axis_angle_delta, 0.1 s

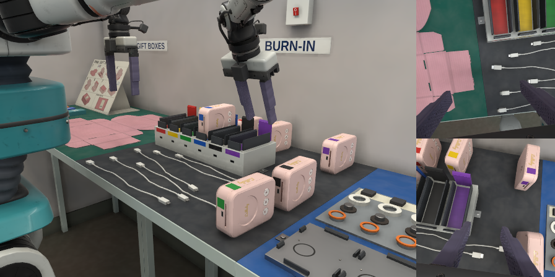R 546 -260 175, 40 1 -92, 1 -100 -1, 56. L 441 220 208, 0 0 -100, 0 -100 0, 128. Base. Camera -113 -740 349, 67 68 -28, 71 -70 0

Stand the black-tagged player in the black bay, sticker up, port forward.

right position: -1.5 -5.1 -0.9; rotation: -0.01 1.00 0.00 1.4
left position: 0.0 0.0 0.0; rotation: 0.96 -0.27 0.00 0.1
base: 0.0 0.0 0.0
